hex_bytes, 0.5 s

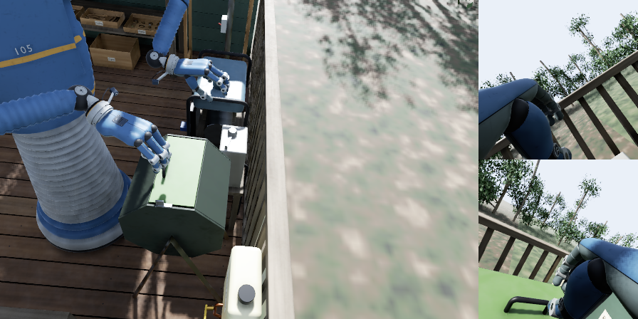R -194 837 708, 43 89 -15, 79 -45 -42, 33, tips 27 45 198, 37 104 199, 7 104 199, -21 104 194. L -8 885 1177, 66 74 -9, -74 67 11, 68, tips 27 -28 198, 42 -121 200, 11 -122 200, -18 -65 106. Camera 1320, 9 75 66, 99 -11 0

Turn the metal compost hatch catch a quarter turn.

66A97D8508C463DC18C9B8008008008008008008008008008008008007FF8008008008008008F7800800800800800800800800800800800800
